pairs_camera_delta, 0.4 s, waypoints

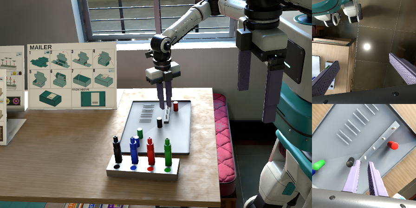R 38 3 1423, 8 86 50, 88 -29 38, 20. L 214 -9 761, 7 86 51, 16 49 -86, 128. Base. Camera 1591, -7 -86 -51

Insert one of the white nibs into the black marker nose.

R: position x=+3 y=+40 z=+29 rotation rx=+0.3 ry=-0.3 rz=+0.2 | L: position x=+0 y=+0 z=+0
